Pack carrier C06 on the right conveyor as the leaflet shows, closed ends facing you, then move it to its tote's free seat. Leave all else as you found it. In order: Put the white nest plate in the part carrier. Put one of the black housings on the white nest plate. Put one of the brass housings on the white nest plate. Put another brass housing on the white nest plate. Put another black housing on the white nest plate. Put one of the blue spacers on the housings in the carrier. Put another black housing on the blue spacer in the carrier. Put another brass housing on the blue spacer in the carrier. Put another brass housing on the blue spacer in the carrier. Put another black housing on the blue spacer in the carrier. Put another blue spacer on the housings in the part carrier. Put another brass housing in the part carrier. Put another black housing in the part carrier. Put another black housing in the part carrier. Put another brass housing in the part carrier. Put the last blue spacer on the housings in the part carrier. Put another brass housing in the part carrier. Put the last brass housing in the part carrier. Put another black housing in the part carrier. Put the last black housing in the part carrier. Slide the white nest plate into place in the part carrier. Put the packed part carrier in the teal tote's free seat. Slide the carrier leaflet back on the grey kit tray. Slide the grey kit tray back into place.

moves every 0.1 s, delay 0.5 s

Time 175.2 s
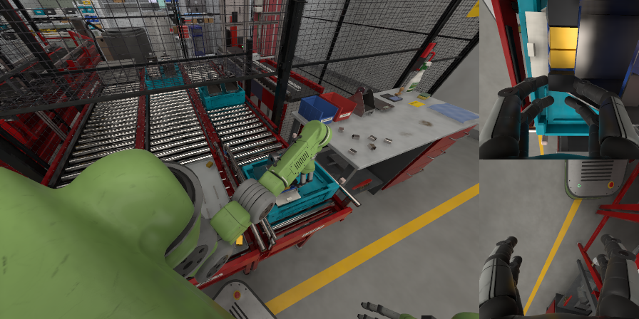C546 R607668244500600500427500568126t518426647i518574647m482574647r482426647e544633211 L563645365500600501464499593031t518523646i518476647m482484645r482518645e509601313 E543546

Lt500501500i500499500m500499500r500501500
Lt500502500i500499500m500498500r500502500
Lt500502500i500498500m500497500r500503500
Lt500502500i500498500m500497500r500503500
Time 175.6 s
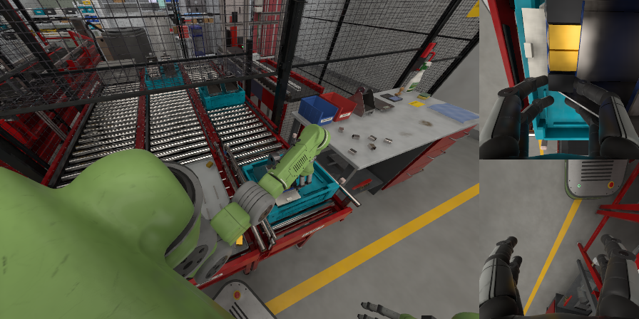C546 R607668244500600500427500568126t518426647i518574647m482574647r482426647e544633211 L563648365500600501464499593031t518523646i518476647m482484645r482518645e509603313 E543546

Lt500506500i500495500m500492501r500508501
Lt500509500i500494500m500488501r500510501
L499499499t500506500m500489501r500510501
Lm500492501
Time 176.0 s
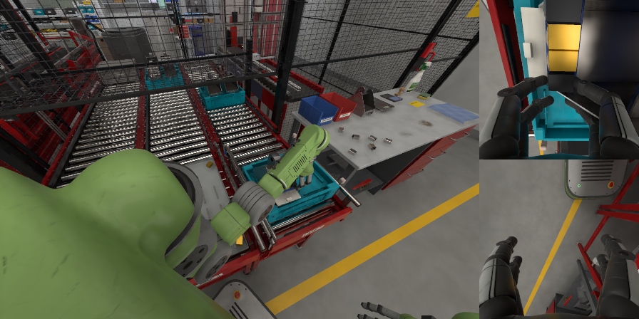C546 R607668245500600500427500568126t518426647i518574647m482574647r482426647e544633211 L563648365500600501464499593034t518524646i518474647m482484645r482518645e509604313 E543546

L499498499
L499489499m500497501r500502501
L499479499
L500474495m500499500
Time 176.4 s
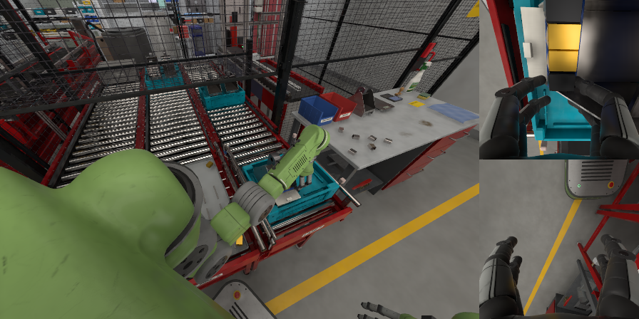C546 R607668244500600500427500568126t518426647i518574647m482574647r482426647e544633211 L563648365500600501464499593044t518530647i518470647m482477645r482525646e509604313 E543546

L500473491
L493477491
L484484492
L478490493
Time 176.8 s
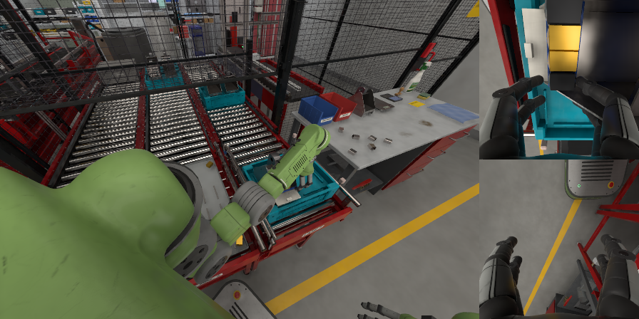C546 R607668244500600500427500568126t518426647i518574647m482574647r482426647e544633211 L563647365500600501463499593049t518533647i518468647m482469646r482531646e509603313 E543546

L476495495
L482499496
L490500497499499501500
L495500499
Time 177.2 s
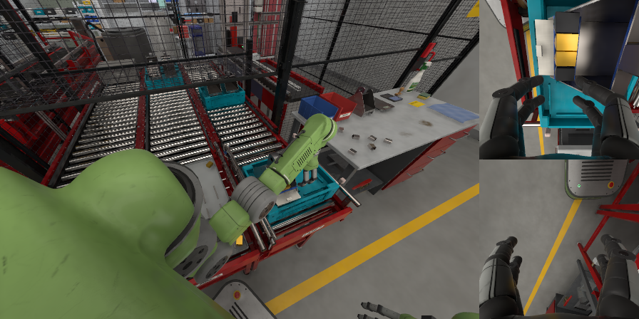C546 R607668244500600500427500568126t518426647i518574647m482574647r482426647e544633211 L562636362500600502463499593049t518533647i518468647m482468647r482532647e508596312 E543546

L498501500500500500500
hold
hold
hold
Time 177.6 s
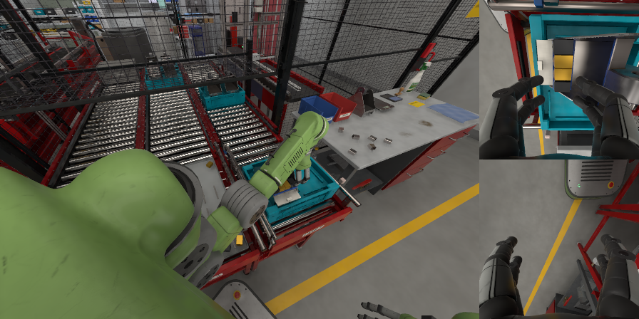C545 R608668245500600500427500568126t518426647i518574647m482574647r482426647e544633211 L554633360500600502464499593049t518533647i518468647m482468646r482532647e502595308 E543546

L504489503
L510479509
L517473519501500500500
L522469528502500500500
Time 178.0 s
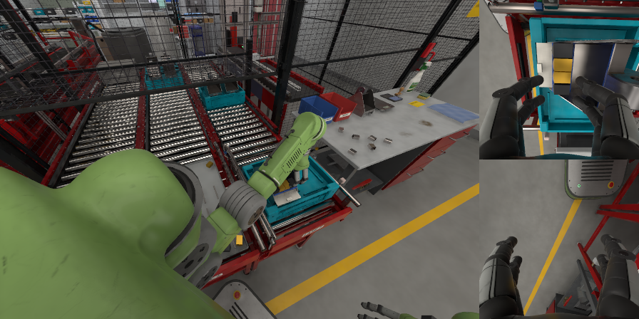C546 R607668245500600500427500568126t518426647i518574647m482574647r482426647e544633211 L553633360500600501463499593049t518533647i518468647m482468646r482532647e501595308 E543546

L525467534503500499500
L524468538503500499500
L514471539503500499500
L501475538503500498500
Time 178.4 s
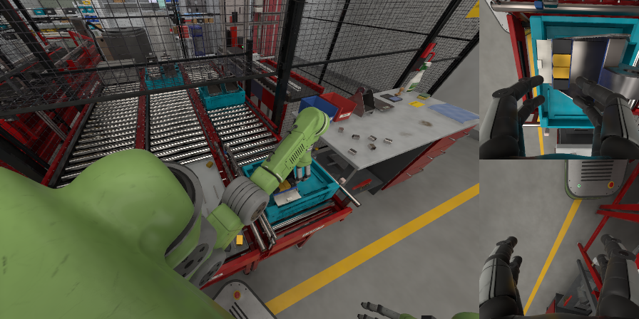C545 R608668245500600500427500568126t518426647i518574647m482574647r482426647e544633211 L555629362500600501463499593049t518533647i518468647m482468646r482532647e504592310 E543546

L483483537503500498500
L468490534
L455498530502500499500
L448504525
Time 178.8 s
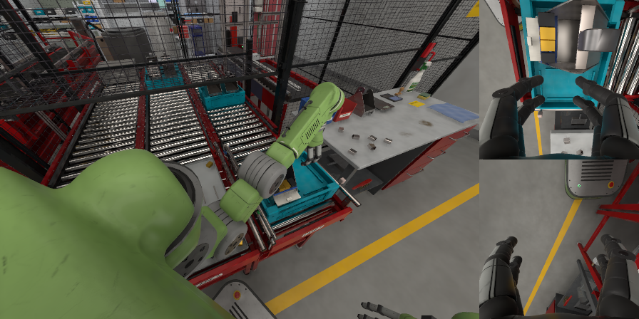C546 R607668244500600500427500568126t518426647i518574647m482574647r482426647e544633211 L565616377499600503463497593049t518533647i518468647m482468646r482532647e515578322 E543546

L445510519
L445514515
L446520509499500501500
L448527503498500501500
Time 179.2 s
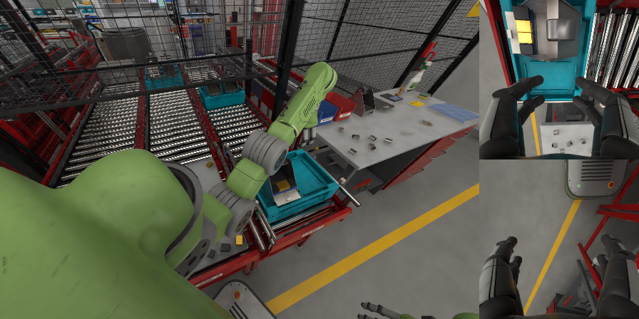C546 R607668244500600500427500568126t518426647i518574647m482574647r482426647e543633210 L560608393500600506463495593049t518533647i518468647m482468646r482532647e514571332 E543546

L454534494498500501500
L460538488497499501500
L467539484497499501500
L473537484497500501500
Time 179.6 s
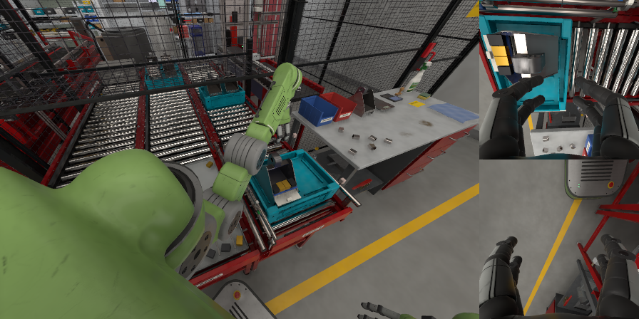C546 R607668244500600500427500568126t518426647i518574647m482574647r482426647e544633210 L537612402501600507463494593049t518533647i518468647m482468646r482532647e502576334 E543546

L478532486
L483525489498500501500
L489518492
L494512495
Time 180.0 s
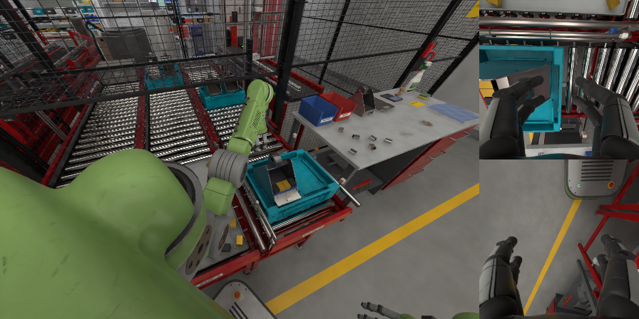C546 R608668244500600500427500568126t518426647i518574647m482574647r482426647e544633210 L516627401501600504463497593049t518533647i518468647m482468646r482532647e490588330 E543546

L497506497
L499502499
hold
hold
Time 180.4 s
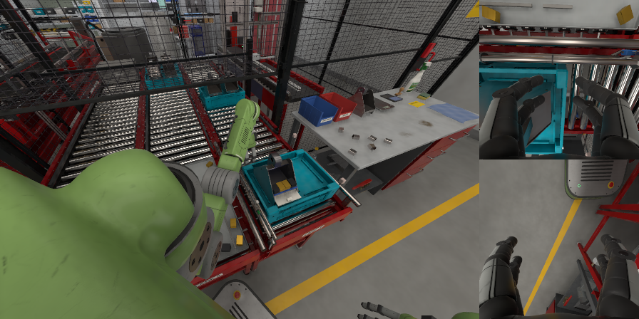C546 R608668245500600500427500568126t518426647i518574647m482574647r482426647e544633211 L506641396500600500463500593049t518533647i518468647m482468646r482532647e485598324 E543546

hold
hold
hold
L500499498
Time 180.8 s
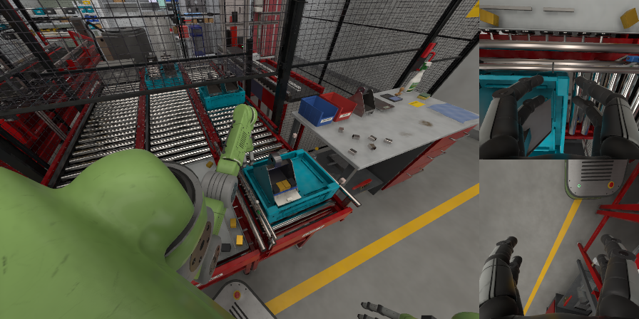C546 R608668244500600500427500568126t518426647i518574647m482574647r482426647e544633211 L504645395500600500463500593049t518533647i518468647m482468646r482532647e484600322 E543546

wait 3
L490498503499506499500t500495500i500506500m500505500r500494500
L479496507498513499500t500489500i500512500m500511500r500488500
L467496511497520499500t500488500i500513500m500512500r500487500
L459497514496525499500t500488500i500513500m500512500r500487500
L453499514496528499500t500498500i500504499m500503500r500496499e484487519
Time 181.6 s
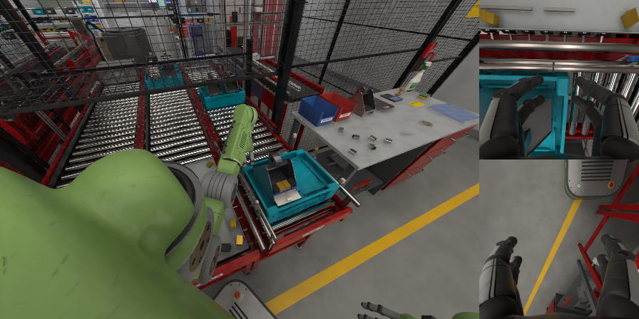C546 R608668244500600500427500568126t518426647i518574647m482574647r482426647e544633211 L505645394500600500463500593049t518533647i518468647m482468646r482532647e484600322 E543546

L449501513496530500500t500495498i500508497m500507498r500492497e483493519
L447504510495531501500t500496500i500503500m500504500r500497500e482498518
Re501499500 L446507507495531502500t500497499i500504499m500504499r500496499e483503516
Re500498500 L445509505496531503500t500497500i500505499m500504499r500495499e483504512
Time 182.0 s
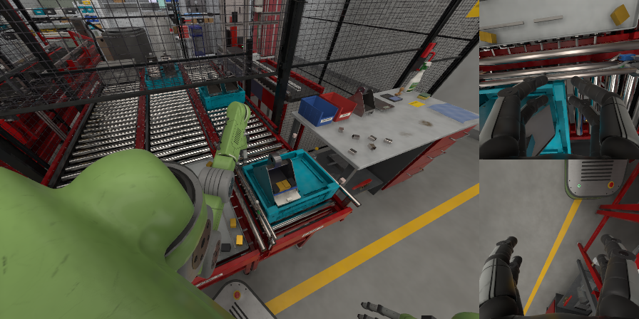C546 R608668245500600500427500568126t518426647i518574647m482574647r482426647e544633211 L498644397501600498476503597035t518526647i518474647m482474647r482525647e481597326 E543546

L445511504497531503500t500501500i500499500m500499500r500501500
L445513502497531504500t500498499i500503499m500504499r500497499
L445514499497529504500t500500501i500498501m500499501r500503501
L446516496498527504500t500499500i500501500m500501500r500499500
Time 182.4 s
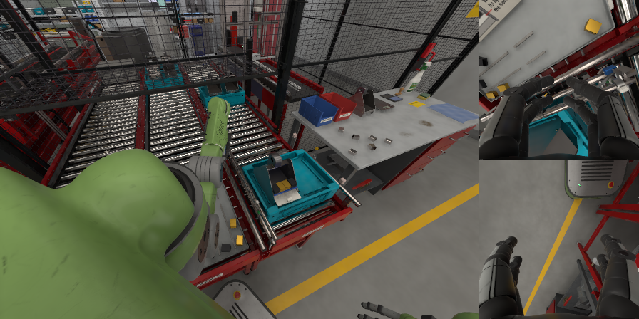C546 R608668244500600500427500568126t518426647i518574647m482574647r482426647e544633210 L474644403498599489525511596016t518517646i518485645m482484646r482514645e473593334 E543546

L446519492499525504500t500498500i500504499m500503499r500496499
L449522486499520504500t500500501i500498501m500499501r500502501
L453523482499515504500t500498500i500502500m500503500r500498500
L459524479500509503500t500501501i500496502m500498502r500504502
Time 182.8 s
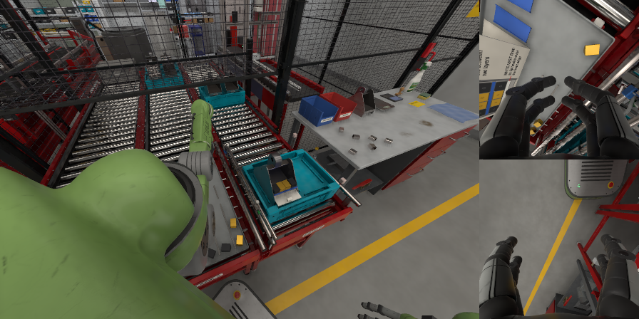C546 R608668244500600500427500568126t518426647i518574647m482574647r482426647e544632210 L450650405488598485565519574012t518515646i518487645m482486645r482513645e465593338 E543546

L466524477501504502500i500498501
L474522479501502501500
L481519484
L489515490500501501500m500499500
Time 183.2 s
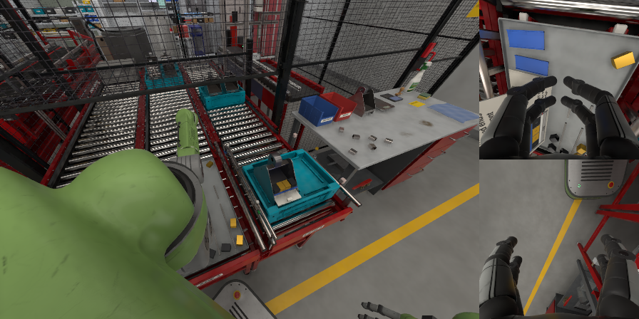C546 R608668244500600500427500568126t518426647i518574647m482574647r482426647e544632210 L426658402479597487586525545009t518513646i518489645m482488645r482511645e457597335 E543546

L495512495
L499506498
hold
hold
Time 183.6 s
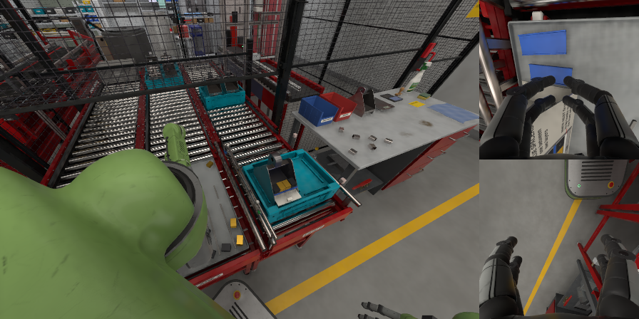C546 R608668245500600500427500568126t518426647i518574647m482574647r482426647e545632211 L410669394476596489589527537012t518514647i518486647m482486647r482514647e453604328 E543546

hold
hold
L500506499
L501514498501500500500
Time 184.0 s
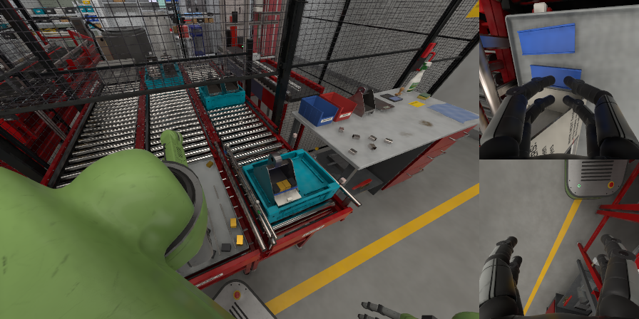C546 R608668245500600500427500568126t518426647i518574647m482574647r482426647e545632211 L407674391475596489589527536012t518514647i518486647m482486647r482514647e452607327 E543546

L501518498
L500519498
L500514499
L501508499
L503503500
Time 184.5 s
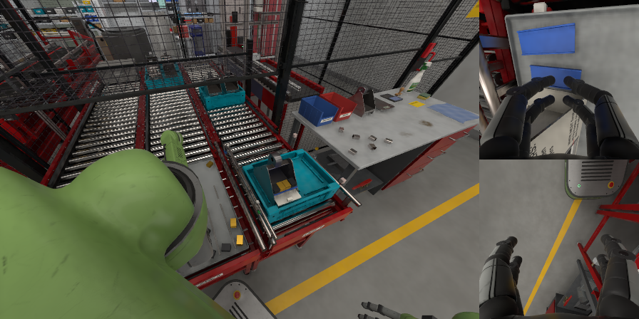C546 R608668245500600500427500568126t518426647i518574647m482574647r482426647e545632211 L407676391475596489589528536012t518514647i518486647m482485647r482514647e452607327 E543546

L506501501
L512500503r500501500
L517500505t500502501
L521500507t500503501
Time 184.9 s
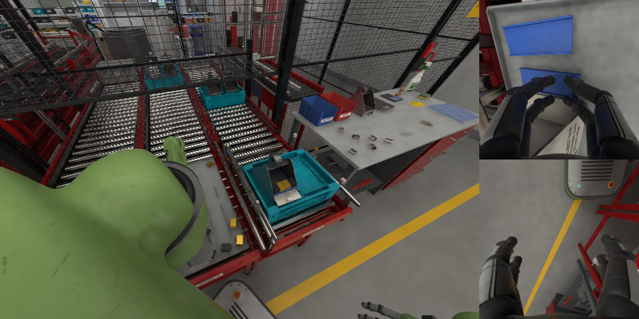C546 R608668245500600500427500568126t518426647i518574647m482574647r482426647e545632211 L407684391475596490589527536012t518514647i518486647m482485647r482514647e452611327 E543546

L525500509r500502500
L528500510
L529500510t500504501
L528500510
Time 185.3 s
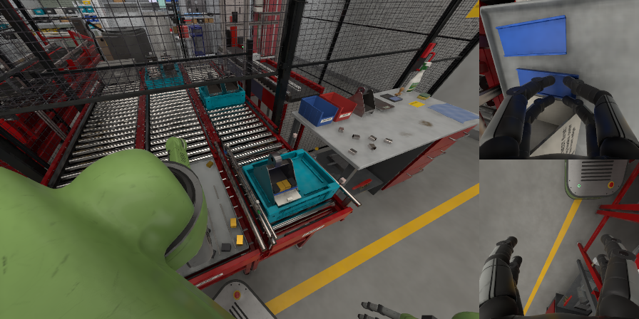C545 R608668245500600500427500568126t518426647i518574647m482574647r482426647e545632211 L410684393475596490589527536011t518513646i518486647m482485647r482514647e453611328 E543546

L526500509t500504501r500501501
L523500507t500504501
L519500506r500500501
L513500504
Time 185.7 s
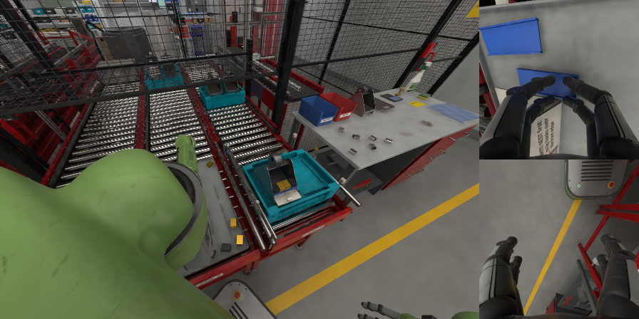C546 R608668245500600500427500568126t518426647i518574647m482574647r482426647e545632211 L419684396474596490589528536011t518513646i518486647m482485647r482514646e457611330 E543546

L508500502
L504499500r500501500e501503501
L501496499e500504500
L499489499e500499499
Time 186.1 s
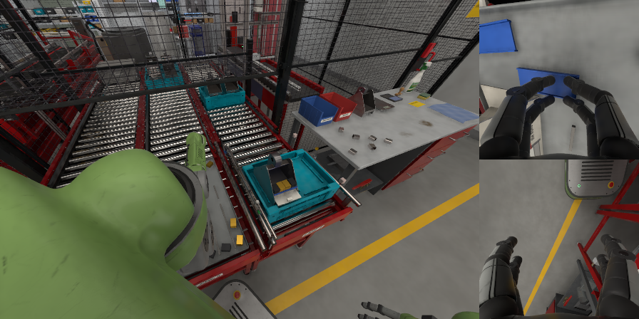C546 R608668245500600500427500568126t518426647i518574647m482574647r482426647e544632211 L432684401474596490589528536012t518514646i518486647m482485647r482515646e461611333 E543546

L499482499500499500500t500500501e499495500
L499479499501491498500t500498500
L497481498501482497500
L495484499502475496500t500498499
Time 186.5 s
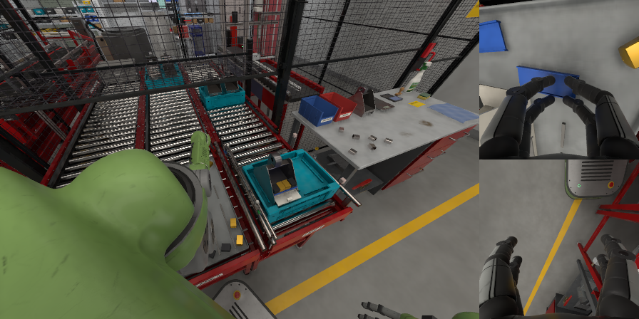C546 R608668245500600500427500568126t518426647i518574647m482574647r482426647e544632211 L436684403474596490589527536013t518515646i518486647m482485647r482514647e463610334 E543546

L494487499503470495500t500501500i500497500m500498500r500502500
L493490498504468496500t500507500i500492500m500492500r500508500
L493492498504467496500t500513500i500486500m500487500r500513500
L493495497505467496500t500517500i500483500m500483500r500517500
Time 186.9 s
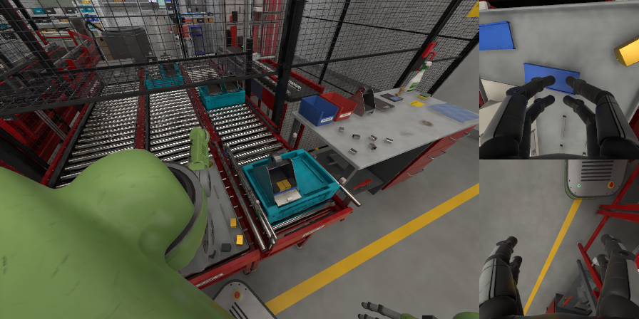C546 R608668244500600500427500568126t518426647i518574647m482574647r482426647e544632210 L436678403476597489587526541015t518517647i518486647m482485647r482515647e463609333 E543546

L493495497505467498500t500514500i500485500m500485500r500515500
L493497495505467498500i500490500
L494498494506467499500
L495500494506469500500
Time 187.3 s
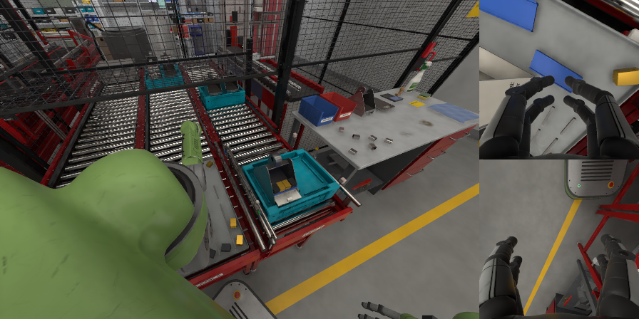C546 R608667244500600500427500568126t518426647i518574647m482574647r482426647e544632210 L433672402488598486563518576018t518517647i518484647m482484647r482517647e458606336 E543546

L495500495505471500500
L496501495504476500500
L498502496503481501500
L499505497502488501500
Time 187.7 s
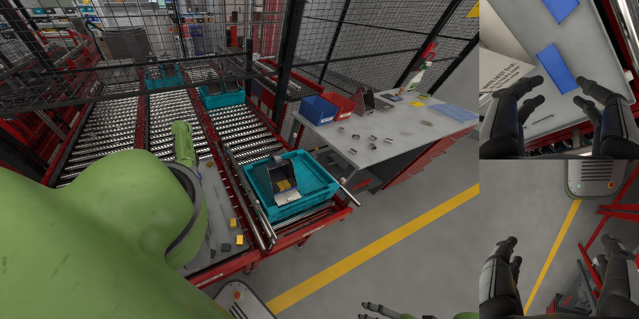C546 R608668244500600500427500568126t518426647i518574647m482574647r482426647e544632210 L431671402498600490518510598052t518534647i518467647m482467647r482534647e454609334 E543546

L499506498501494500500
L499504498
hold
hold
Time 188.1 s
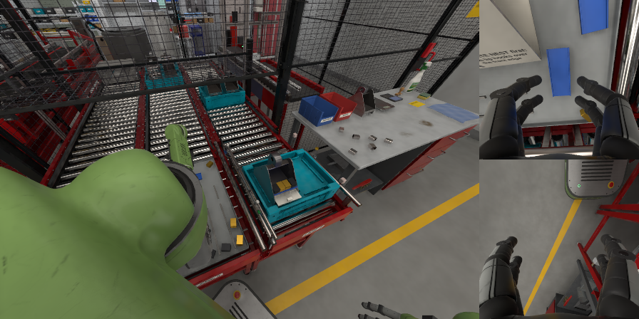C546 R608668245500600500427500568126t518426647i518574647m482574647r482426647e545632211 L429671400501600498474502597055t518535647i518465647m482465647r482536647e454615329 E543546

L500499499
hold
hold
L500502500500502501500
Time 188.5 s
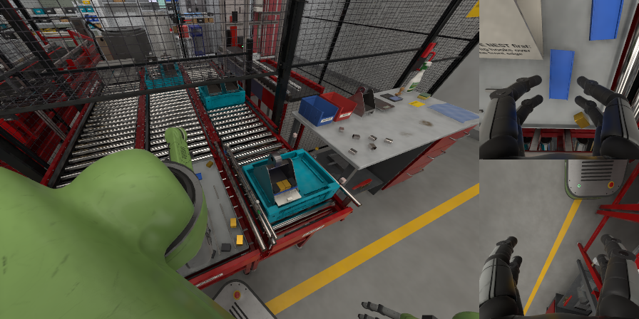C546 R608668245500600500427500568126t518426647i518574647m482574647r482426647e545632211 L428674400501600500463500593055t518535647i518465647m482465647r482536647e454617327 E543546

L500505502500504501500
L500508501
L500511499
L499515498
L500518498
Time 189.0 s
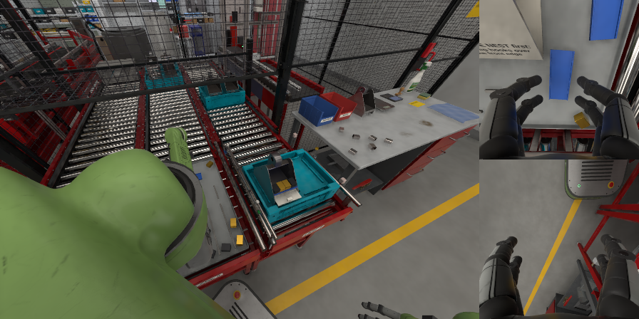C546 R608668245500600500427500568126t518426647i518574647m482574647r482426647e545632211 L428674400500600500463500593055t518535647i518465647m482465647r482536647e454618327 E543546

L500516499
L500513499
L500510499
L500507499t500496500i500503500m500503500r500497500
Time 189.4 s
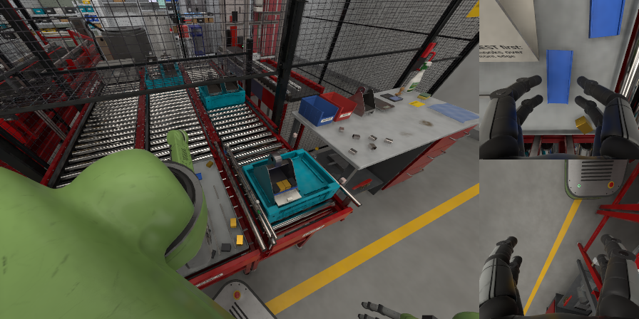C546 R608668244500600500427500568126t518426647i518574647m482574647r482426647e545632211 L428679401500600500466500594055t518535647i518465647m482465647r482536647e454618328 E543546

Lt500494500i500505500m500505500r500495500
Li500505500r500495500
Lt500494500i500505500m500505500r500495500
Lt500499500i500501500m500506500r500495500
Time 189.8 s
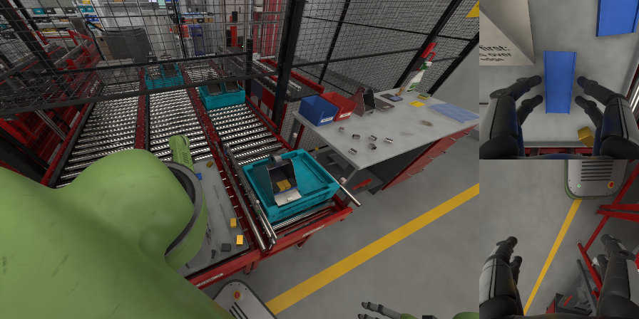C546 R608668244500600500427500568126t518426647i518574647m482574647r482426647e545632211 L428686401500600500466500594055t518535647i518465647m482465647r482536647e454621328 E543546

Lm500502500
Lt500495499i500507499m500506499r500495499
Lt500491497i500512497m500511497r500491497
L500499498t500488496i500516496m500516496r500487496
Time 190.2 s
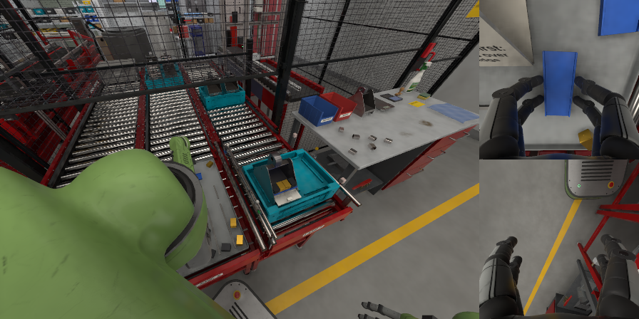C545 R608668245500600500427500568126t518426647i518574647m482574647r482426647e544632211 L428687401500600500466500594047t518531647i518468647m482467647r482531647e454621328 E543546

L500490498t500489497
L500480499m500514497
L502474499
L505473499501500500500
L515469500502500499500
L527465500502500499500
L536461501503500499500
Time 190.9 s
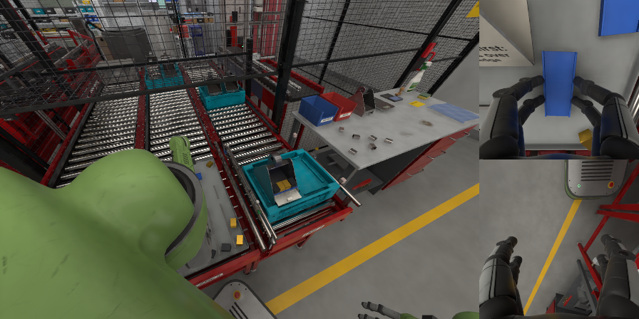C546 R608667245500600500427500568126t518426647i518574647m482574647r482426647e545632210 L428686400500600500466500594044t518529646i518469646m482469646r482529646e454621328 E543546

L543460502504500498500
L546460502504499498500
L547461501504499498500
L549463500503500498500
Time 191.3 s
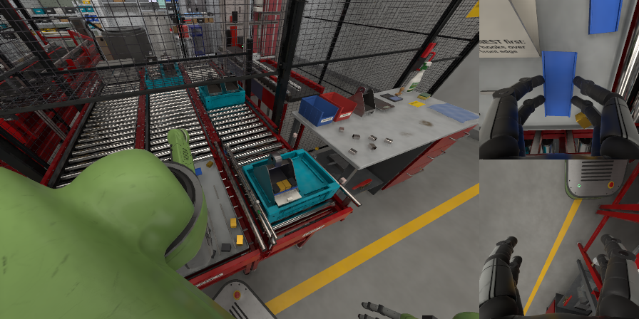C546 R608668244500600500427500568126t518426647i518574647m482574647r482426647e545632211 L431674401500600502466498594044t518529646i518469646m482469646r482529646e455619327 E543546

L550465499502500498500
L551468498502500499500
L549471498502500499500
L531482498
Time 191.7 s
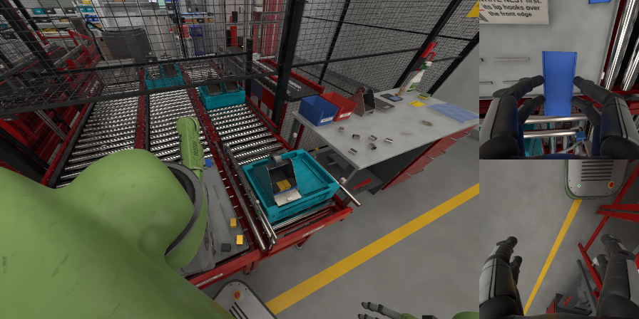C546 R608668245500600500427500568126t518426647i518574647m482574647r482426647e544632211 L449657402502600508465493594044t518529646i518469646m482469646r482529646e462616324 E543546

hold
L500498499500500499500
L498499499
L502498499e501497500
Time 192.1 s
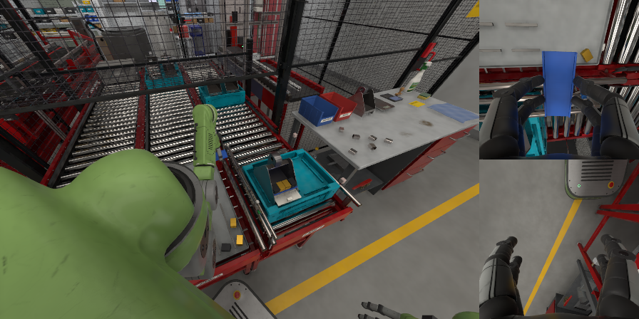C546 R608668245500600500427500568126t518426647i518574647m482574647r482426647e544632211 L471641402503599513465489593044t518529646i518469646m482469646r482529646e471611324 E543546

Re500501500 L523488497501500499500e509487498
L544477496
L554473495502500500500
L555473494
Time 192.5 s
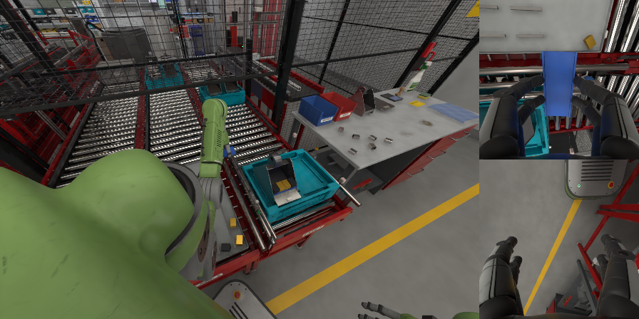C546 R607668245500600500427500568126t518426647i518574647m482574647r482426647e544632211 L478637402504599514465488593044t518529646i518469646m482469646r482529646e473608324 E543546

L555474494501500499500
L554475494501500498500
L554476493
L554477491
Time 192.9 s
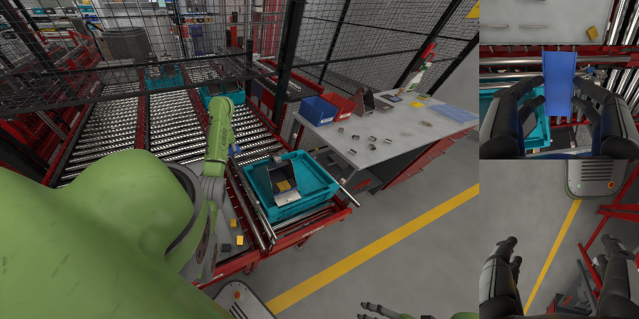C546 R608669244500600500427500568126t518426647i518574647m482574647r482426647e545633210 L486635402505599515465488593044t518529646i518469646m482469646r482529646e478605323 E543546

L555479488
L554480485501500498500
L552484479
L548488474500500498500
